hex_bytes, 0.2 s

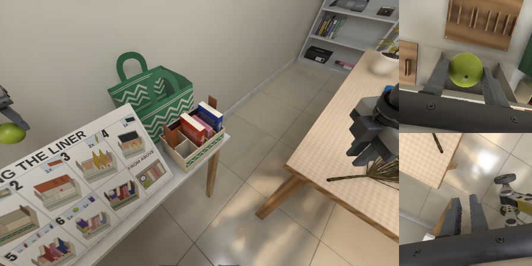R 341 306 191, 17 98 -1, -5 0 -100, 15. L -429 281 240, -12 99 12, 71 0 71, 48. Base. Head 0 50. Camera 576, 0 77 64, 100 0 0

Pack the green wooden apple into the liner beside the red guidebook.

800800800800800800DE1753A28739800800800A69800800800800800
